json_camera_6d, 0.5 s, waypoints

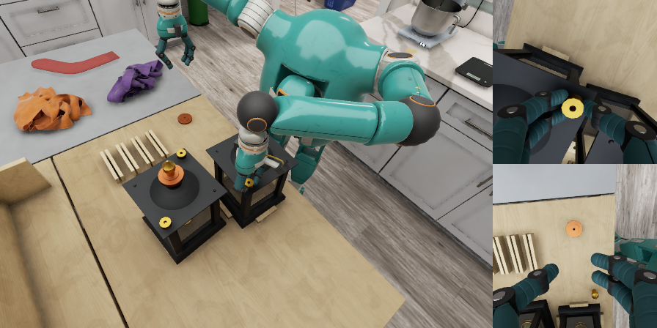R -223 -333 853, -6 60 80, 81 -44 39, 37, tips 0 -28 146, 12 26 147, -12 27 147. L 4 47 648, -6 59 80, -53 66 -53, 13, tips 0 16 145, 12 -15 146, -12 -15 146. Base. Camera 770, 7 -59 -80
{"right": {"position": [-0.223, -0.333, 0.853], "rotation": [-0.589, -0.670, 0.452, 0.806, -0.443, 0.393], "gripper": 0.037, "thumb": [0.000, -0.028, 0.146], "index": [0.012, 0.026, 0.147], "middle": [-0.012, 0.027, 0.147]}, "left": {"position": [0.004, 0.047, 0.648], "rotation": [0.843, 0.463, -0.274, -0.534, 0.660, -0.528], "gripper": 0.013, "thumb": [0.000, 0.016, 0.145], "index": [0.012, -0.015, 0.146], "middle": [-0.012, -0.015, 0.146]}, "base": [0.000, 0.000, 0.000]}

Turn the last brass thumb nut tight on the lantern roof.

{"right": {"position": [-0.223, -0.333, 0.853], "rotation": [-0.589, -0.670, 0.451, 0.806, -0.443, 0.393], "gripper": 0.037, "thumb": [0.000, -0.028, 0.146], "index": [0.012, 0.027, 0.146], "middle": [-0.012, 0.027, 0.147]}, "left": {"position": [0.004, 0.046, 0.648], "rotation": [-0.154, 0.788, -0.596, -0.986, -0.162, 0.041], "gripper": 0.000, "thumb": [0.000, -0.010, 0.131], "index": [0.012, 0.005, 0.137], "middle": [-0.012, 0.006, 0.137]}, "base": [0.000, 0.000, 0.000]}
